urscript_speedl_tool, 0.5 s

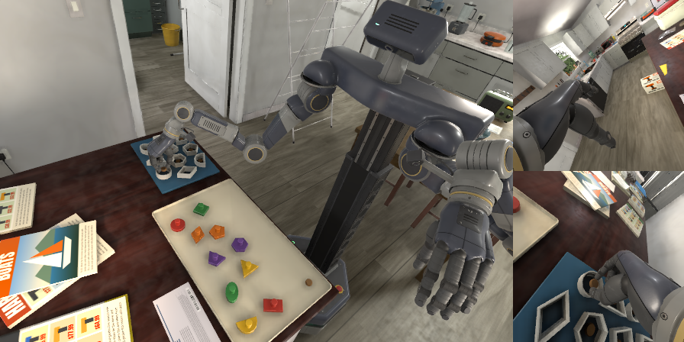R -272 772 830, 3 100 2, -80 3 -60, 9, tips 15 29 125, 15 62 125, 7 44 72, -10 40 64, -22 39 58. L 318 412 227, -22 91 -36, 47 42 78, 96, tips 15 12 123, 21 -106 124, 4 -106 125, -13 -107 122, -28 -104 102. Base. Camera 821, 8 67 74, 99 -12 0

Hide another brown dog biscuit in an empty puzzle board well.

speedl(in_tool([0.003, 0.002, 0.000, 0.00, 0.00, 0.00]), a=5) # right
rq_move(241) # right
set_thumb([0.000, 0.000, 0.000]) # right
set_index([0.000, 0.000, 0.000]) # right
set_middle([0.000, 0.000, 0.000]) # right
set_ring([0.000, 0.000, 0.000]) # right
set_little([0.000, 0.000, 0.000]) # right
speedl(in_tool([0.000, 0.000, 0.000, 0.00, 0.00, 0.00]), a=5) # left
rq_move(0) # left
set_thumb([0.000, 0.000, 0.000]) # left
set_index([0.000, 0.000, 0.000]) # left
set_middle([0.000, 0.000, 0.000]) # left
set_ring([0.000, 0.000, 0.000]) # left
set_little([0.000, 0.000, 0.000]) # left
set_base([0.000, 0.000, 0.000])
